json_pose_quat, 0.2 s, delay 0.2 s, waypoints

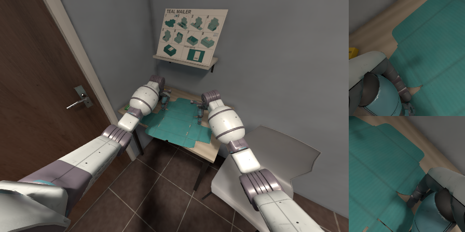R 842 33 808, -19 1 -98, 97 14 -19, 36, tips 21 19 153, 21 97 155, 9 54 93. L 887 332 805, -32 8 -94, -94 10 33, 0, tips 22 -44 153, 24 -72 155, 8 -54 93. Base. Head 18 44. Camera 204 24 1423, 69 22 -69, 30 -95 0
{"right": {"position": [0.842, 0.033, 0.808], "rotation": [0.077, -0.651, -0.752, 0.061], "gripper": 0.036, "thumb": [0.021, 0.019, 0.153], "index": [0.021, 0.097, 0.155], "middle": [0.009, 0.054, 0.093]}, "left": {"position": [0.887, 0.332, 0.805], "rotation": [0.093, 0.655, -0.737, -0.139], "gripper": 0.000, "thumb": [0.022, -0.044, 0.153], "index": [0.024, -0.072, 0.155], "middle": [0.008, -0.054, 0.093]}, "base": [0.000, 0.000, 0.000], "head": [0.306, 0.764]}

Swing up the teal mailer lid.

{"right": {"position": [0.763, 0.033, 0.804], "rotation": [0.086, -0.683, -0.722, 0.069], "gripper": 0.034, "index": [0.022, 0.094, 0.155]}, "left": {"position": [0.851, 0.323, 0.801], "rotation": [0.091, 0.600, -0.781, -0.151], "gripper": 0.001, "index": [0.023, -0.076, 0.156]}, "base": [0.000, -0.001, 0.001], "head": [0.303, 0.767]}
